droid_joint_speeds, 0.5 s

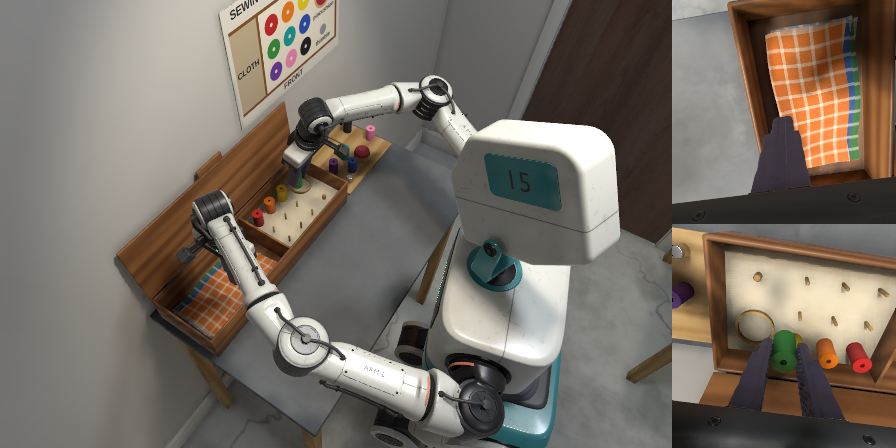R joints 111 38 -97 84 -87 90 -121, 573 -229 136, 25 -6 -97, 24 97 0, 28. L joints 104 8 -89 45 99 -102 -65, 591 95 131, 0 0 -100, 97 -24 0, 0. Torso joints 205. Base. Camera 200 529 1107, 19 -55 -81, -94 -34 1

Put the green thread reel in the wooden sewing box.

[-0.02, -0.43, -0.01, -0.25, 0.04, -0.02, 0.18, 0.81, 0.00, 0.00, 0.00, 0.00, 0.00, 0.00, 0.00, 1.00, -0.001, 0.000, 0.000, 0.000]
